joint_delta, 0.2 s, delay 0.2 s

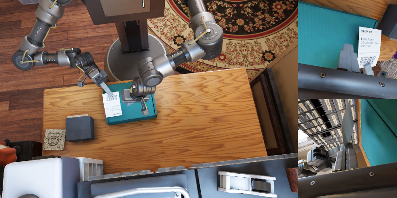R joints 43 49 -91 139 46 -41 -59, 504 -127 135, 84 53 -13, -14 -2 -99, 0. L joints 104 8 -100 87 -60 15 -3, 561 -44 144, 2 -38 -93, 3 -93 38, 0. Torso joints 629. Base. Camera 862 39 1160, -29 1 -96, 12 99 -3

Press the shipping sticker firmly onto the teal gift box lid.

R462427527506538451418503
